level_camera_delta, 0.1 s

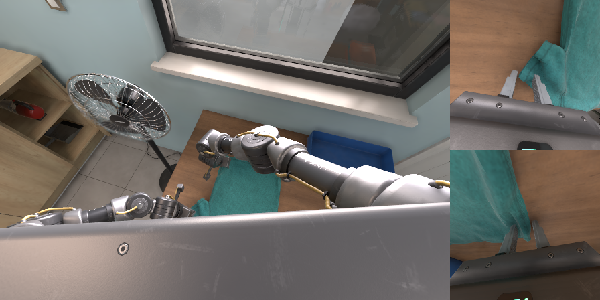R -13 833 380, 21 93 29, -95 12 29, 31. L -160 834 148, 23 96 15, 88 -14 -45, 33. Base. Camera 855, 0 88 48, 100 0 0

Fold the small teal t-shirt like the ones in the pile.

R501502501 L500502500 B500500500
